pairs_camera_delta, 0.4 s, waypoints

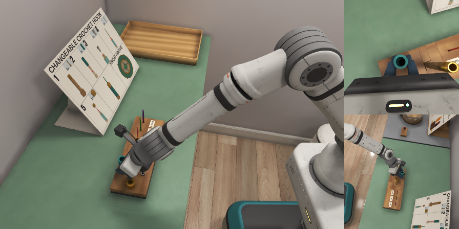R -152 159 848, -53 39 75, 41 -66 63, 24. Camera 1590, 5 -68 -73

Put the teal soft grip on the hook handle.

position x=+0 y=-6 z=-6 grip=-23
